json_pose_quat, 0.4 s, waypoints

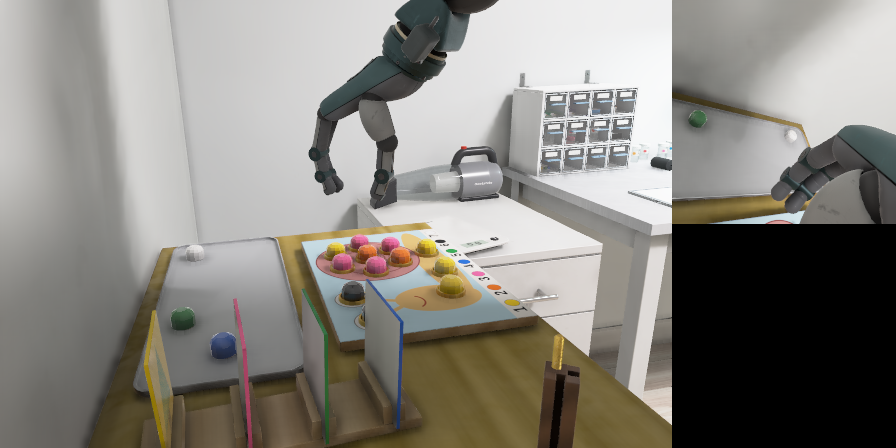R 344 -143 952, 2 -1 -100, 87 -49 2, 42, tips 15 18 124, 21 75 125, 4 76 126. Camera 323 413 1085, 7 -95 -30, -100 -7 -4
{"arm": {"position": [0.344, -0.143, 0.952], "rotation": [0.010, 0.863, 0.505, 0.005], "gripper": 0.042, "thumb": [0.015, 0.018, 0.124], "index": [0.021, 0.075, 0.125], "middle": [0.004, 0.076, 0.126]}}

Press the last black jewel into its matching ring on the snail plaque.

{"arm": {"position": [0.340, -0.140, 0.955], "rotation": [0.008, 0.862, 0.506, 0.005], "index": [0.021, 0.076, 0.125], "middle": [0.004, 0.075, 0.126]}}
